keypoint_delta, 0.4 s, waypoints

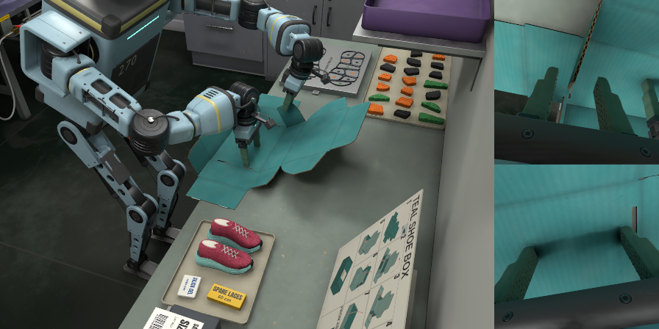R -14 935 1147, 9 100 -3, -34 0 -94, 91. L 109 851 1298, -25 96 11, -40 0 -92, 40. Base. Camera 1751, -2 65 76, 100 3 0

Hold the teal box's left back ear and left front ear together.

R498510500499500507496500498 L490540505503501503499501495 B500500500
